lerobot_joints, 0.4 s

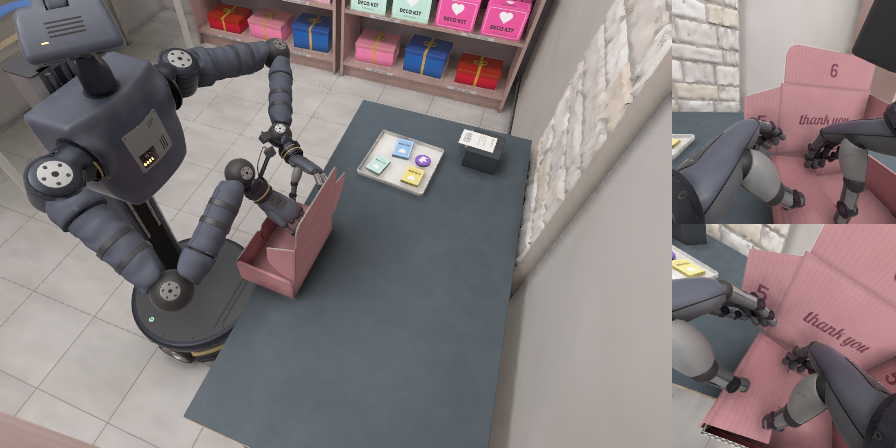R joints 58 15 -70 114 27 -101 87, 482 39 87, 1 18 -98, 100 -10 -1, 80, tips 15 -1 125, 21 94 126, 4 93 125, -13 95 122, -28 95 107. L joints 66 64 -94 127 164 31 -42, 503 101 120, 29 -74 -61, -93 -8 -35, 82, tips 14 3 124, 21 -94 125, 4 -94 125, -12 -94 121, -28 -95 107. Torso joints 640. Base. Camera 834 -561 987, -21 57 -80, 93 36 1
{"right_j1.pos": 58.2, "right_j2.pos": 15.1, "right_j3.pos": -70.0, "right_j4.pos": 113.6, "right_j5.pos": 27.0, "right_j6.pos": -100.6, "right_j7.pos": 87.0, "right_grip.pos": 83, "right_thumb_x.pos": 14.9, "right_thumb_y.pos": -1.2, "right_thumb_z.pos": 125.0, "right_index_x.pos": 20.9, "right_index_y.pos": 94.1, "right_index_z.pos": 125.9, "right_middle_x.pos": 4.0, "right_middle_y.pos": 93.3, "right_middle_z.pos": 125.5, "right_ring_x.pos": -12.8, "right_ring_y.pos": 95.4, "right_ring_z.pos": 121.6, "right_little_x.pos": -27.6, "right_little_y.pos": 95.3, "right_little_z.pos": 106.9, "left_j1.pos": 66.0, "left_j2.pos": 64.2, "left_j3.pos": -94.3, "left_j4.pos": 127.4, "left_j5.pos": 163.8, "left_j6.pos": 31.2, "left_j7.pos": -42.3, "left_grip.pos": 85, "left_thumb_x.pos": 13.5, "left_thumb_y.pos": 2.5, "left_thumb_z.pos": 124.2, "left_index_x.pos": 21.4, "left_index_y.pos": -94.3, "left_index_z.pos": 125.4, "left_middle_x.pos": 3.9, "left_middle_y.pos": -94.1, "left_middle_z.pos": 125.1, "left_ring_x.pos": -12.2, "left_ring_y.pos": -94.3, "left_ring_z.pos": 121.3, "left_little_x.pos": -27.7, "left_little_y.pos": -95.5, "left_little_z.pos": 106.8, "t1.pos": 640.1, "forward.pos": 0.0, "left.pos": 0.0, "turn_left.pos": 0.0}

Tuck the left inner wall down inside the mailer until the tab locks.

{"right_j1.pos": 57.6, "right_j2.pos": 15.5, "right_j3.pos": -70.1, "right_j4.pos": 113.7, "right_j5.pos": 26.6, "right_j6.pos": -99.6, "right_j7.pos": 87.2, "right_grip.pos": 84, "right_thumb_x.pos": 15.0, "right_thumb_y.pos": -1.2, "right_thumb_z.pos": 125.0, "right_index_x.pos": 20.9, "right_index_y.pos": 94.3, "right_index_z.pos": 125.9, "right_middle_x.pos": 3.9, "right_middle_y.pos": 94.7, "right_middle_z.pos": 125.4, "right_ring_x.pos": -12.8, "right_ring_y.pos": 95.3, "right_ring_z.pos": 121.7, "right_little_x.pos": -27.6, "right_little_y.pos": 95.3, "right_little_z.pos": 107.0, "left_j1.pos": 80.0, "left_j2.pos": 68.6, "left_j3.pos": -109.3, "left_j4.pos": 119.5, "left_j5.pos": 164.8, "left_j6.pos": 11.8, "left_j7.pos": -27.7, "left_grip.pos": 84, "left_thumb_x.pos": 14.7, "left_thumb_y.pos": 1.2, "left_thumb_z.pos": 124.3, "left_index_x.pos": 21.5, "left_index_y.pos": -94.5, "left_index_z.pos": 125.4, "left_middle_x.pos": 3.9, "left_middle_y.pos": -93.9, "left_middle_z.pos": 125.1, "left_ring_x.pos": -12.2, "left_ring_y.pos": -94.5, "left_ring_z.pos": 121.3, "left_little_x.pos": -27.4, "left_little_y.pos": -95.7, "left_little_z.pos": 106.3, "t1.pos": 641.3, "forward.pos": 0.0, "left.pos": 0.0, "turn_left.pos": 0.0}
